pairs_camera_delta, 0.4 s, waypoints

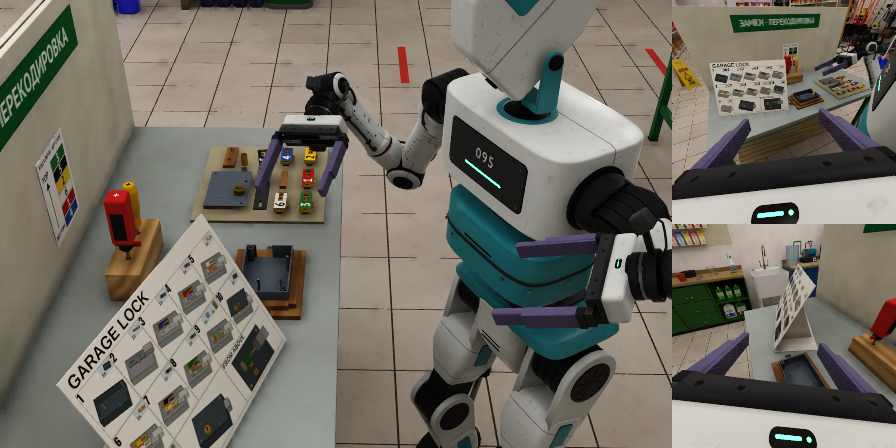R -87 -73 1494, -30 83 -48, -90 -7 43, 128. L 258 84 1108, -82 9 57, 39 -64 66, 128. Base. Camera 1043, 0 -81 -59

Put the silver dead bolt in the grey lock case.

R: position x=+0 y=+0 z=-1 | L: position x=+1 y=+0 z=+0 rotation rx=+0.0 ry=-0.1 rz=+0.0 | base forward=-2 left=+0 turn_left=-12.3
